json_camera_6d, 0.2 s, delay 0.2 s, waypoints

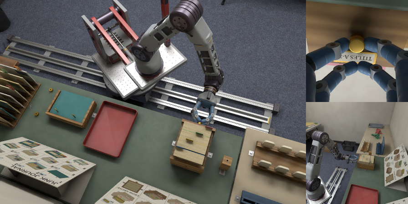R 217 90 1205, -35 85 -40, 94 33 -13, 17, tips 18 -16 146, 18 16 146, -18 7 143, -18 -6 143. Base. Camera 1197, -9 -45 -89
{"arm": {"position": [0.217, 0.090, 1.205], "rotation": [-0.021, 0.414, 0.910, 0.937, 0.326, -0.126], "gripper": 0.017, "thumb": [0.018, -0.016, 0.146], "index": [0.018, 0.016, 0.146], "middle": [-0.018, 0.007, 0.143], "ring": [-0.018, -0.006, 0.143]}, "base": [0.000, 0.000, 0.000]}

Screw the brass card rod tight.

{"arm": {"position": [0.203, 0.089, 1.215], "rotation": [0.776, 0.496, 0.389, 0.525, -0.168, -0.834], "gripper": 0.002, "thumb": [0.018, -0.009, 0.144], "index": [0.018, 0.006, 0.143], "middle": [-0.018, 0.006, 0.143], "ring": [-0.018, -0.005, 0.143]}, "base": [0.000, 0.000, 0.001]}
